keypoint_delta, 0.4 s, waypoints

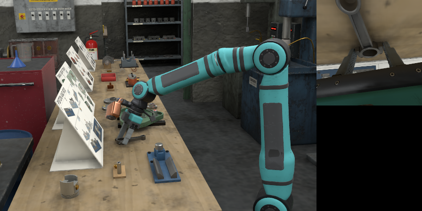R -163 585 1555, -43 88 -18, 39 0 -92, 61. Base. Camera 603, 0 27 96, 100 2 0

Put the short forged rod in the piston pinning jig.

R500494500504500488494500512 B500500500
